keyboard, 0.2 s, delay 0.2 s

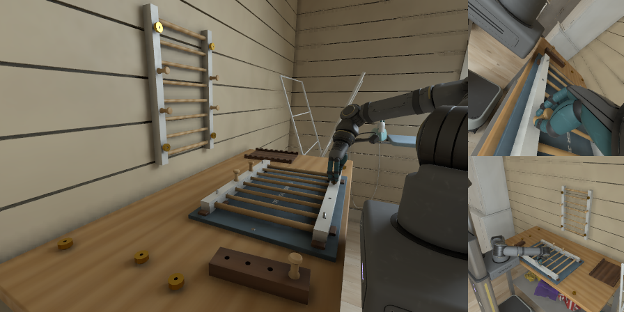R 320 243 685, -2 100 1, -74 -1 -67, 4, tips 13 28 104, 20 42 104, 6 47 104. Base. Camera 309, 0 24 97, 100 0 0

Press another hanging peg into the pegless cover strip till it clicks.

> d1 f5 x4
